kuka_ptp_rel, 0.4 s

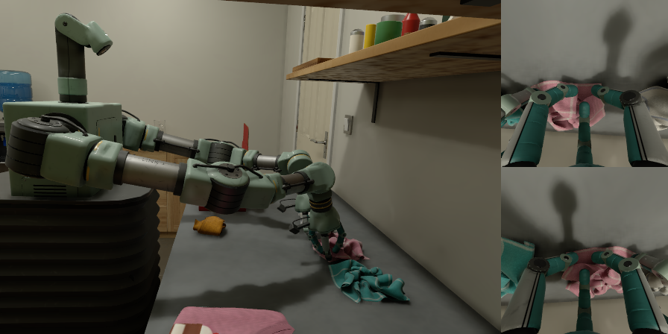R joints 76 0 -69 38 -141 86 119, 710 -12 20, 27 17 -95, 28 93 25, 25, tips 0 -20 146, 18 11 146, -18 10 147. L joints 74 12 -68 50 -141 89 116, 707 92 20, 27 -17 -95, -28 93 -25, 24, tips 0 21 147, 17 -10 146, -17 -10 146. Torso joints 308. Base. Camera 386 -898 443, 10 98 -20, 100 -9 4

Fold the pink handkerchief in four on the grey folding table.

R: PTP_REL {A1 -0.35, A2 2.05, A3 -1.79, A4 6.06, A5 -1.34, A6 3.27, A7 3.32}
R: GRIP(26.1)
R: SET_thumb({thumb_x 0.0, thumb_y -1.0, thumb_z 0.5})
L: PTP_REL {A1 -0.10, A2 1.42, A3 -1.42, A4 4.12, A5 -0.58, A6 2.89, A7 1.71}
L: GRIP(25.3)
